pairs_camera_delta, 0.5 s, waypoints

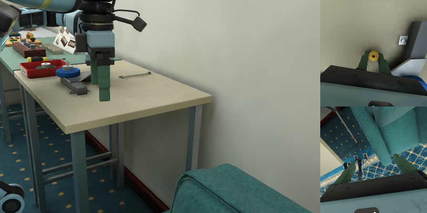R -129 -43 662, -3 94 35, 32 34 -88, 110. L -251 -107 1296, -4 94 35, -94 8 -32, 27. Base. Camera 380, 3 -94 -35

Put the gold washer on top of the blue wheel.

R: position x=+0 y=+0 z=+0 | L: position x=-18 y=-92 z=-29 rotation rx=+0.0 ry=+0.1 rz=-0.1 grip=-27 | base forward=+0 left=+0 turn_left=+0.0
